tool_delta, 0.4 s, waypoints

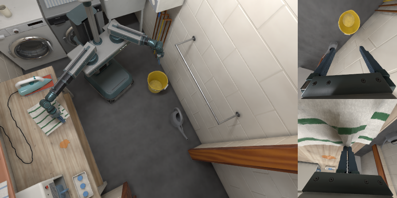R -564 1660 253, 36 83 -43, 77 0 64, 3. L 315 1694 916, 23 97 -8, 34 0 94, 80. Camera 2547, 11 96 28, 99 -11 0

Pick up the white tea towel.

R473484490515483519503 L500500500
